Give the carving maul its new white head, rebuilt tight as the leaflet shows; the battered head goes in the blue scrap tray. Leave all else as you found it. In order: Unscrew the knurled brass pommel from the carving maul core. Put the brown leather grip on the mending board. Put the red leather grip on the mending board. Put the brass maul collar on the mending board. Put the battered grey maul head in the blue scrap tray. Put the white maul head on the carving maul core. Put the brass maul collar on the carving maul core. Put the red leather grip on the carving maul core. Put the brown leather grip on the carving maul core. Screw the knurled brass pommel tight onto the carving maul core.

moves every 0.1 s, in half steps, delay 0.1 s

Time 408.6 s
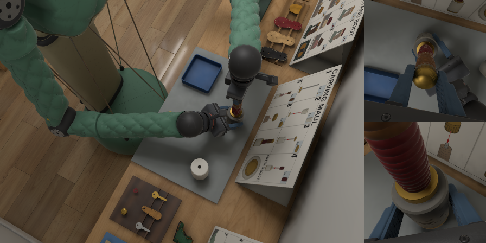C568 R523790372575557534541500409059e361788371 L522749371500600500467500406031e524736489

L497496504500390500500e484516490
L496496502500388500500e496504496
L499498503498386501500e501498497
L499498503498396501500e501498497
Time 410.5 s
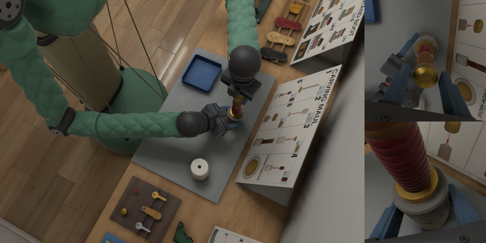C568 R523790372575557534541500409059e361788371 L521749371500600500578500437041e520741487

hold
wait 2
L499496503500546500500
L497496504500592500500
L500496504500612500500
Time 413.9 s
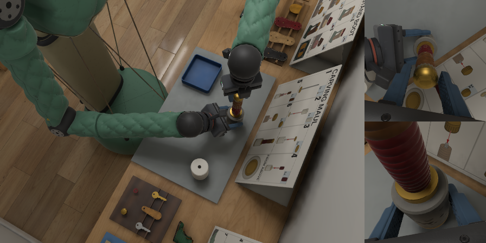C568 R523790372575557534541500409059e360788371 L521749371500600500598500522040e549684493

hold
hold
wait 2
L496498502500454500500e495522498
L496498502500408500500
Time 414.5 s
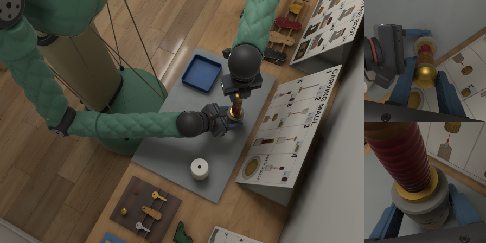C568 R523790372575557534541500409059e360788371 L522749371500600500598500522032e549684493

L498498501500388500500
L498498501500388500500
L498498501500388500500
L496498502500386500500
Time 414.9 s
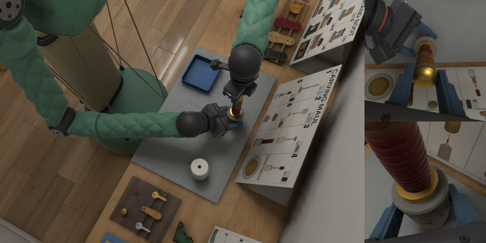C568 R523790372575557534541500409059e360788371 L521749371500600500558500581032e548689494

L497498504498386501500
L496498502500388500500
L498498501500388500500e487540497
L498498501500388500500
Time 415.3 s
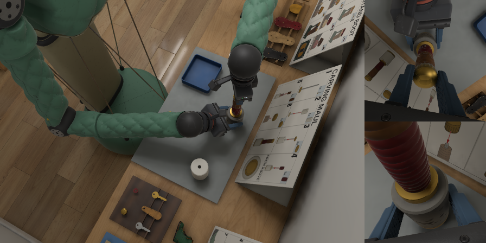C568 R523790372575557534541500409059e360788371 L521749371500600500479500598032e546696494

L498498501498388501500
L496498502500386500500
L496498502500388500500e482544495
L498498501500388500500
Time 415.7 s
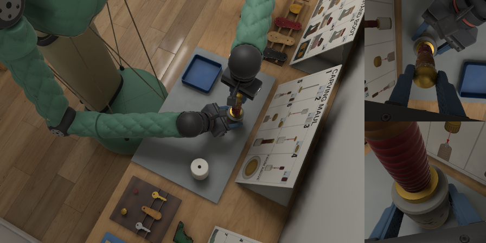C568 R523790372575557534541500409059e360788371 L521749371500600500414500550032e543703494

L498498501500386500500
L496498502500388500500
L498498501498388501500
L498498501498388501500e474550493
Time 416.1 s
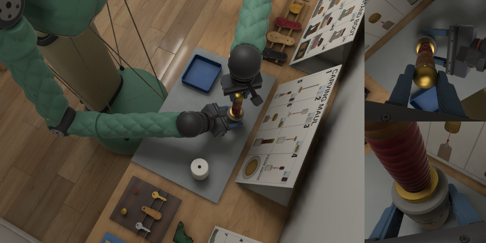C568 R523790372575557534541500409059e360788371 L521749371500600500405500470032e540712494

L498498501500388500500
L496498502500386500500
L496498502500386500500
L498498501500386500500e464556486
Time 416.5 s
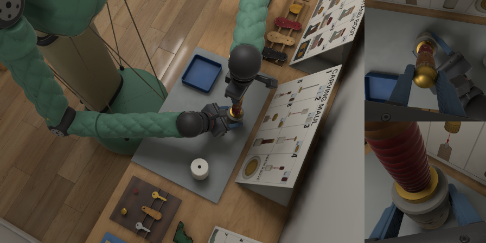C568 R523790372575557534541500409059e360788371 L521748371500600500456500410032e535722493

L498498501498388501500
L496498502497388499500
L498498501499386498500
L498498501500396500500
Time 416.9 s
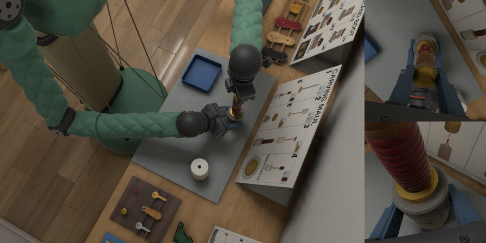C568 R523790372575557534541500409059e360788371 L521748371500600500537500407032e527733490

L498498501500432500500
hold
L498498501500496500500
hold
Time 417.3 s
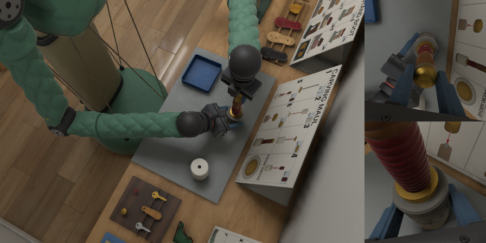C568 R523790372575557534541500409059e361788371 L521748371500600500577500437032e522739488

L496498502500500500510
L497498504500500500509
hold
hold
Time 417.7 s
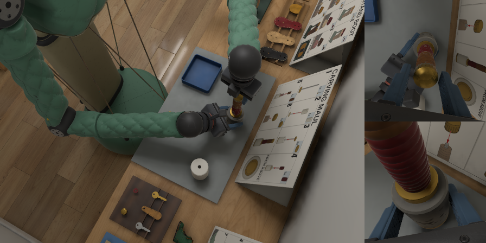C568 R523790372575557534541500409059e361788371 L521748371500600500577500437041e522739488

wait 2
L498496501498546501500e515482504
L498496501498592501500
L501496502499610498500
L502496504499614498500
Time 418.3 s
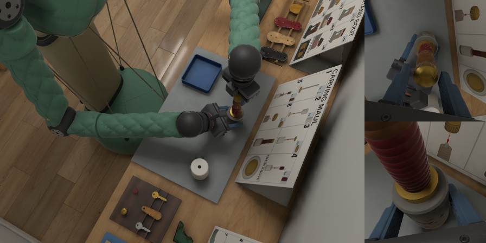C568 R523790372575557534541500409059e361788371 L521748371500600500554500416041e525736489

L499496503500612500500
L499496503501612502500e530452507
L498496501501612502500
L498498501500612500500
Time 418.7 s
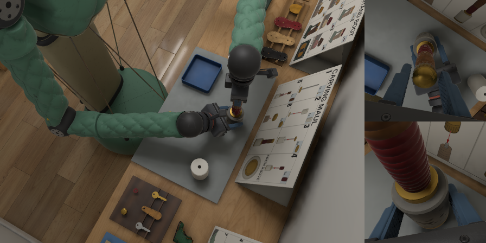C568 R523790372575557534541500409059e360788371 L521748371500600500474500404041e533724492

L499496503498610501500
L497496504498612501500
L499496503500612500500
L498498501500614500500e517464498
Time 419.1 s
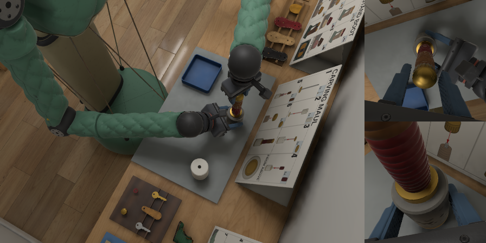C568 R523790372575557534541500409059e360788371 L521748371500600500411500454041e539713494

L498496501500614500500
L496496502500610500500
L499496503500610500500
L499498503500612500500
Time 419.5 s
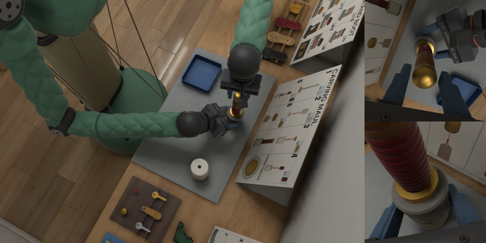C568 R523790372575557534541500409059e360788371 L521748371501600500406501534041e543705494

L499496503500614500500
L498496501501614502500
L498496501501614502500
L499498503500612500500e506476495
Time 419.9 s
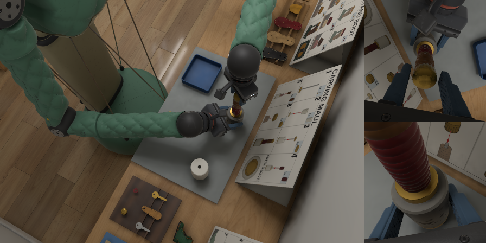C568 R523790372575557534541500409059e360788371 L521748371500600500461500592041e546696494

L499496503500612500500
L499498503500614500500
L498496501500614500500
L498496501500614500500
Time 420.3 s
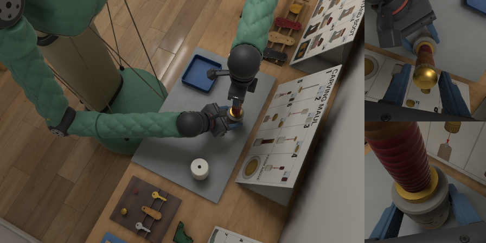C568 R523790372575557534541500409059e360788371 L521748371500600500542500591041e548690494

L498496501500610500500
L498496501500602500500
L499498503500568500500
L498498501500526500500
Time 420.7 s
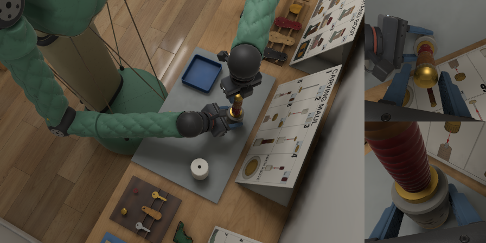C568 R523790372575557534541500409059e360788371 L521748371500600500594500533041e549684493

hold
L498496501500500500460
L499496503
hold
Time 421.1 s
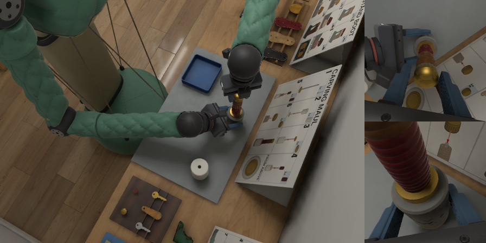C568 R523790372575557534541500409059e360788371 L521748371500600500598500521041e549683493

hold
hold
hold
L496498502500454500500
L496498502500408500500
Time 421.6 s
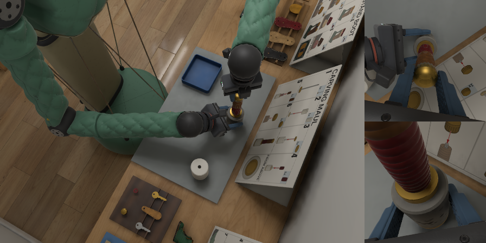C568 R523790372575557534541500409059e360788371 L521748371500600500597500524032e549683493

L496498502500388500500e491538500
L499498503500386500500
L499498503498386501500
L498498501498388501500
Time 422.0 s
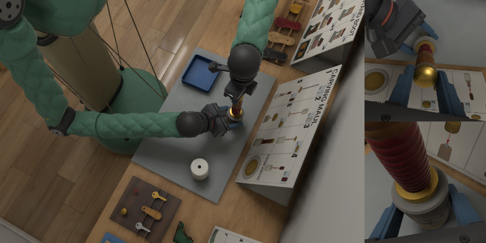C568 R523790372575557534541500409059e360788371 L522748371500600500549500587032e548689494

L496498502500388500500
L496498502500390500500
L496498502498388501500
L496498502498388501500
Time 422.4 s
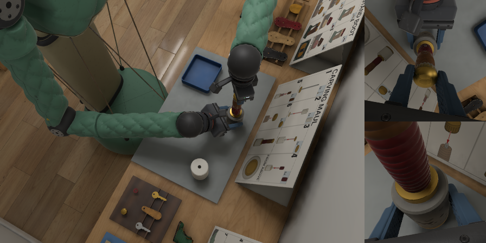C568 R523790372575557534541500409059e360788371 L522748371501600500469500595032e546695494

L498498501498388501500
L498498501498388501500
L498498501500386500500e482546495
L496498500500388500500
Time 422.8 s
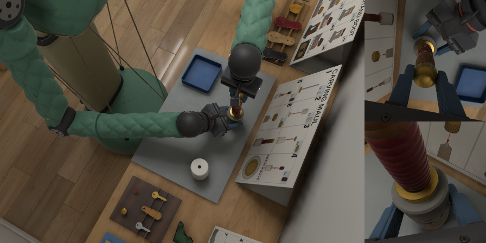C568 R523790372575557534541500409059e360788371 L522748371500600500409500541032e544702495

L497498499500388500500
L497498499500388500500
L498498501498388501500
L498498501497388499500
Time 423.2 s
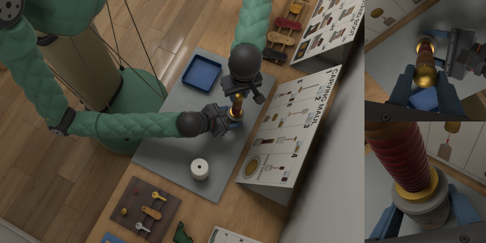C568 R523790372575557534541501409059e360788371 L521748371500600500408500461032e540711494

L498498501500390500500e473552491
L498498501500388500500
L498498501500388500500
L498498501500386500500
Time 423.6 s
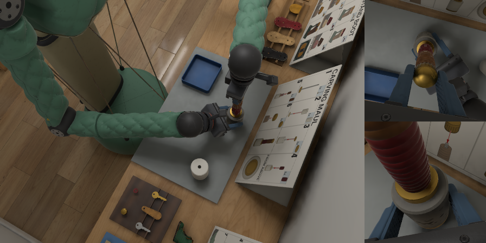C568 R523790372575557534541500409059e361788371 L521748371500600500465500406032e535721493

L498498501500386500500
L498498501500388500500e460554482
L498498501500388500500
L498498501499396498500
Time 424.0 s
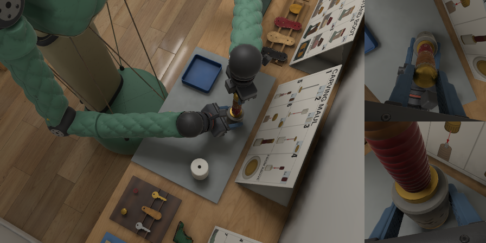C568 R523790372575557534541500409059e361788371 L521748371500600500547500412032e528732490

L498498501500434500500
L499498503500476500500
hold
hold
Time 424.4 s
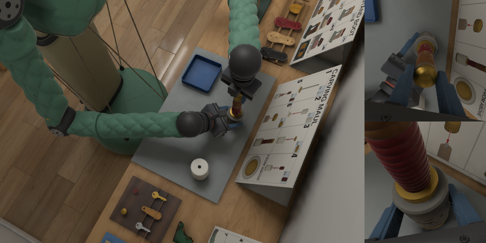C568 R523790372575557534541500409059e361787371 L521748371500600500577500437032e522739488

hold
hold
L499498503500500500510
L499498503500500500509
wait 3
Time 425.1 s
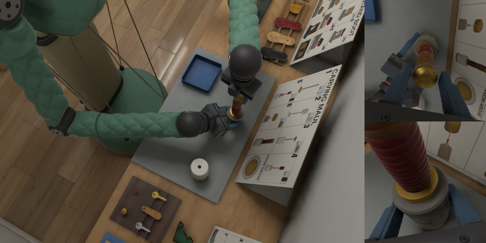C568 R523790372575557534541500409059e361787371 L521748371500600500577500437041e522739488

hold
L498496501500546500500
L498496501500592500500
L499496503499612498500e542446513
L497498504500614500500
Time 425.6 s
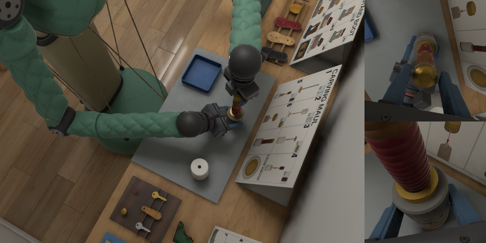C568 R523790372575557534541500409059e361787371 L521748371500600500545500410041e526734490

L499496503500614500500
L501494502500612500500
L499496503498612501500
L499498503498610501500e523460506
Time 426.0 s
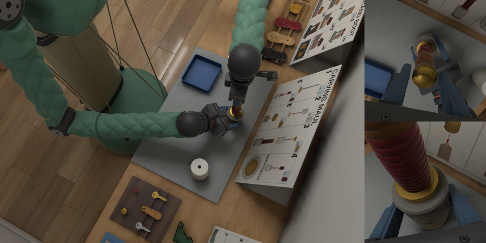C568 R523790372575557534541500409059e360788371 L521748371501600500463500407041e534722492

L498498501500612500500
L496496502500614500500
L499494503500612500500
L499496503500614500500
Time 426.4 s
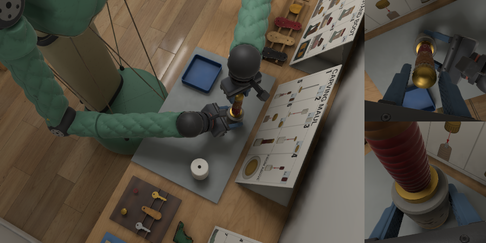C568 R523790372575557534541500409059e361788371 L521748371500600500407500464041e539713494

L498498501500612500500
L498498501500612500500e511472499
L498496501501610502500
L499496503501610502500
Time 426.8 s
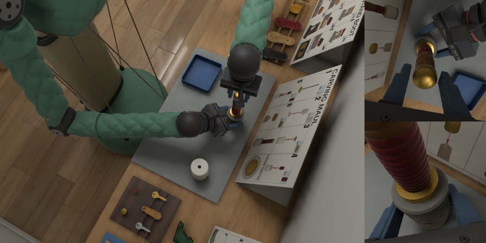C568 R523790372575557534541500409059e360788371 L521748371500600500410500544041e543704494

L499496503500612500500
L497498504500612500500
L498496501500614500500
L498498501500614500500
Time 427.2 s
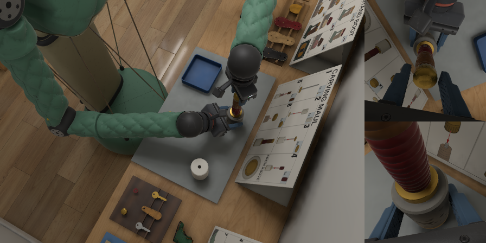C568 R523790372575557534541500409059e360788371 L521748371500600500470500596041e546696494

L498496501500614500500
L499498503500614500500
L499496503500614500500
L499496503500612500500
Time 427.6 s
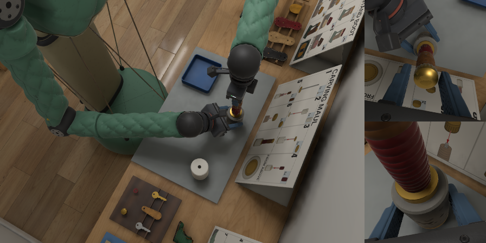C568 R523790372575557534541500409059e360788371 L521748371500600500551500586041e548689494

L498496501500612500500
L498496501500606500500
L498498501500566500500
L499496503500526500500
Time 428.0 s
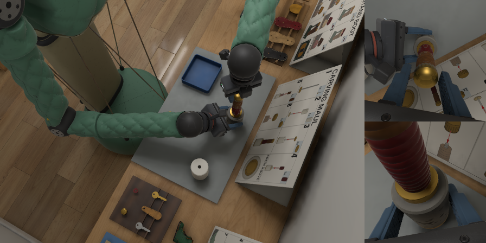C568 R523790372575557534541500409059e360788371 L521748371500600500596500526041e549683493

L497498504
L499498503500500500460
L498498501
hold
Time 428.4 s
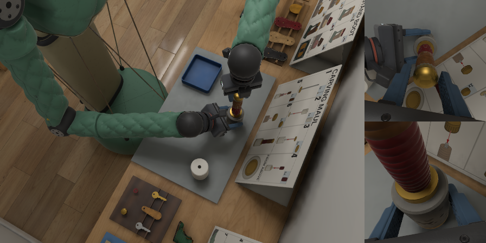C568 R523790372575557534541500409059e360788371 L522748371500600500598500522041e549683493

hold
hold
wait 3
L496496502500454500500
L496496502500408500500e493532499
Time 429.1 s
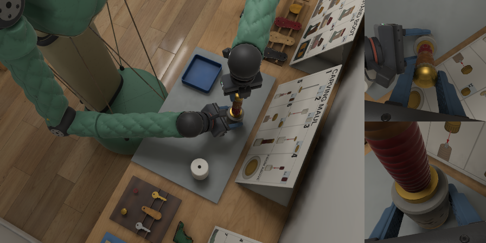C568 R523790372575557534541500409059e360788371 L521748371500600500597500524031e549683493

L498496501500388500500
L498496501500386500500
L498498501500388500500
L496498502498386501500
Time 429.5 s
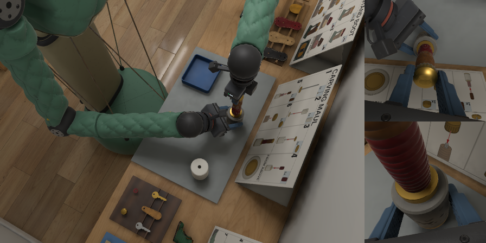C568 R523790372575557534541500409059e360788371 L521748371501600500549500587031e548688494

L497498504498388501500
L496498502498388501500
L498498501500386500500
L498496501500386500500
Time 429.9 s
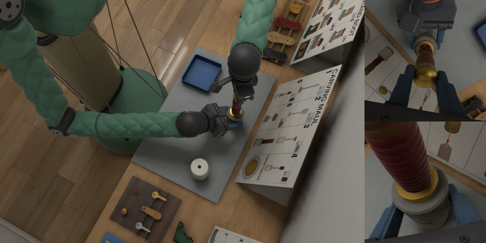C568 R523790372575557534541500409059e360788371 L521748371501600500469500595031e546694494

L498498501498388501500
L496496502498390501500e485542496
L498496501500388500500
L498496501500388500500
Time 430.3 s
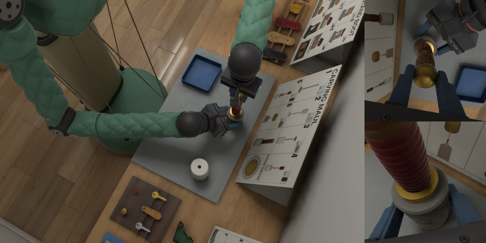C568 R523790372575557534541500409059e360788371 L521748371500600500409500542031e544702494

L498496501500388500500
L496496502500386500500
L498496501500388500500e477548489
L498496501500386500500
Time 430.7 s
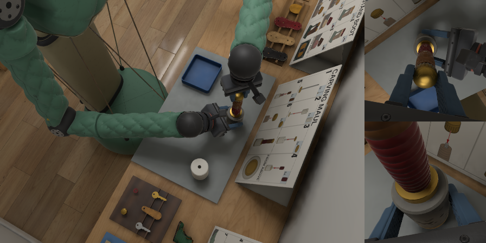C568 R523790372575557534541500409059e360788371 L521748371500600500407500462031e541710494

L498496501500386500500
L498498501500386500500
L498496501499388498500
L498496501499386498500
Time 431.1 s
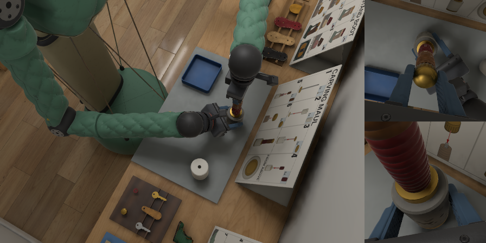C568 R523790372575557534541500409059e360788371 L521748371500600500466500406031e536720493

L498496501500388500500e464556486
L498496501500388500500
L498496501499388498500
L498496501499394498500
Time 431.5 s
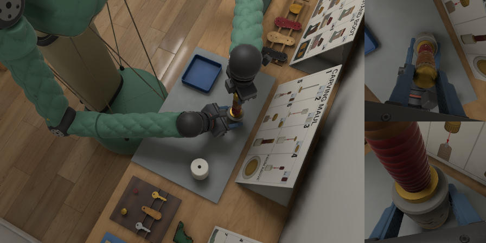C568 R523790372575557534541500409059e360788371 L521748371500600500546500411031e529731490

L499498503500432500500
L498498501500476500500
hold
hold
